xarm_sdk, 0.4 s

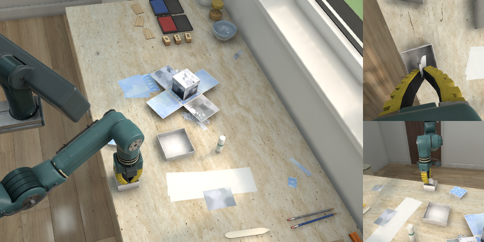R 421 102 46, 0 0 -100, 100 0 0, 1. Camera 272 -518 1168, 27 56 -78, 95 -30 11
arm.set_servo_cartesian([420.6, 102.1, 46.1, -180.0, 0.0, 90.2])
arm.set_gripper_position(13)

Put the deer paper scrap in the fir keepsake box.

arm.set_servo_cartesian([420.7, 102.1, 46.2, -180.0, 0.0, 90.2])
arm.set_gripper_position(261)
